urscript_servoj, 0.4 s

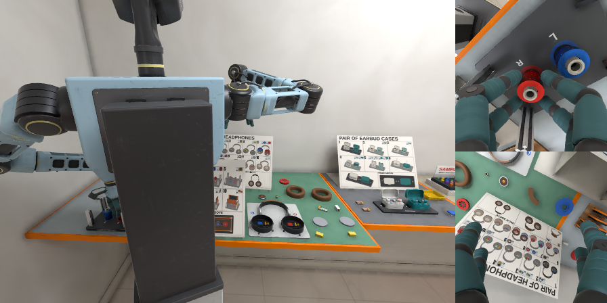R joints 109 94 -90 129 -79 105 127, 332 -361 379, 0 0 -100, 0 100 0, 112, tips 19 -66 131, 19 66 131, -19 66 131, -19 -66 131. L joints 45 53 -88 115 -128 70 94, 330 173 50, -2 -5 -100, 89 46 -4, 21, tips 18 19 131, 19 -19 131, -19 -19 131, -19 18 131. Torso joints 847. Base. Camera -522 27 590, 87 -35 -35, -37 -93 0
servoj([1.8967, 1.6413, -1.5722, 2.2534, -1.3804, 1.8353, 2.2080]) # right
rq_move(0) # right
set_thumb([0.019, -0.066, 0.131]) # right
set_index([0.019, 0.066, 0.131]) # right
set_middle([-0.019, 0.066, 0.131]) # right
set_ring([-0.019, -0.066, 0.131]) # right
servoj([0.7899, 0.9261, -1.5328, 1.9997, -2.2270, 1.2175, 1.6416]) # left
rq_move(207) # left
set_thumb([0.018, 0.019, 0.131]) # left
set_index([0.019, -0.019, 0.131]) # left
set_middle([-0.019, -0.019, 0.131]) # left
set_ring([-0.019, 0.018, 0.131]) # left
set_torso([0.847])
set_base([0.000, 0.000, 0.0000])

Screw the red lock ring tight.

servoj([1.8970, 1.6405, -1.5719, 2.2523, -1.3798, 1.8359, 2.2079]) # right
servoj([0.6560, 0.9183, -1.3805, 1.9985, -2.2588, 1.2748, 2.5869]) # left
rq_move(206) # left
set_thumb([0.019, 0.019, 0.132]) # left
set_index([0.019, -0.018, 0.131]) # left
set_middle([-0.019, -0.019, 0.132]) # left
set_ring([-0.019, 0.019, 0.131]) # left
